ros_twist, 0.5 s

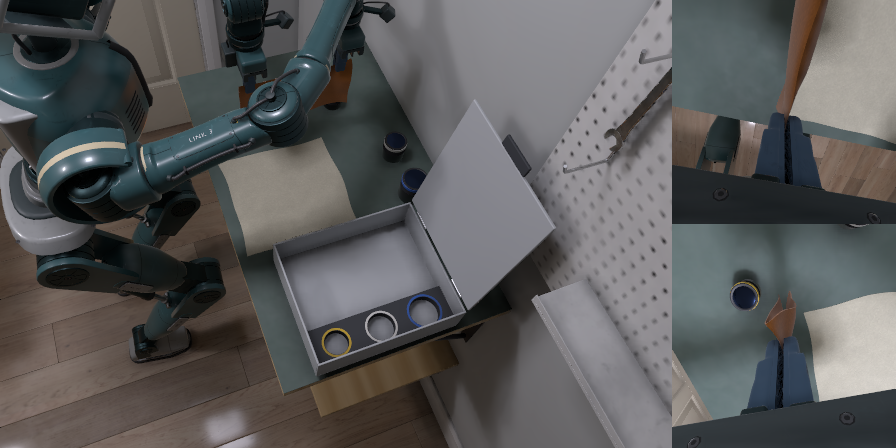R 555 -16 205, -1 1 -100, 0 -100 -1, 2. L 358 -18 207, 0 1 -100, 0 -100 -1, 2. Base. Camera 167 -817 1119, 23 42 -87, 93 -36 7

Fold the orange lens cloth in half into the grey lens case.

right_twist: {linear: {x: 0.002, y: -0.005, z: 0.001}, angular: {x: 0.00, y: 0.00, z: 0.00}}
right_gripper: {position: 0.000}
left_twist: {linear: {x: 0.002, y: -0.005, z: 0.000}, angular: {x: 0.00, y: 0.00, z: 0.00}}
left_gripper: {position: 0.000}
cmd_vel: {linear: {x: 0.000, y: 0.000}, angular: {z: 0.000}}
